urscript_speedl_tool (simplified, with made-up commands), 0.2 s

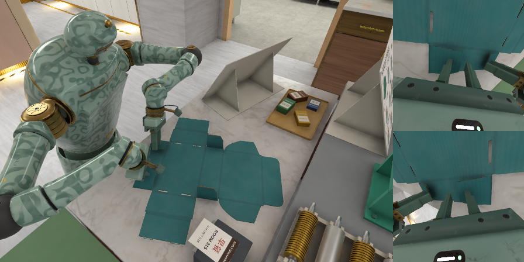R -174 664 472, 9 91 41, -14 41 -90, 31. L -155 663 582, -3 91 -40, -17 -40 -90, 31. Base. Camera 702, 0 71 70, 100 0 0

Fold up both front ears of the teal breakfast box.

right: speedl(in_tool([0.109, -0.045, -0.085, -0.51, 0.13, -0.03]), a=5)
right: rq_move(182)
left: speedl(in_tool([0.003, -0.046, -0.193, 0.36, 0.05, 0.53]), a=5)
left: rq_move(184)
set_base([0.002, -0.001, 0.00])
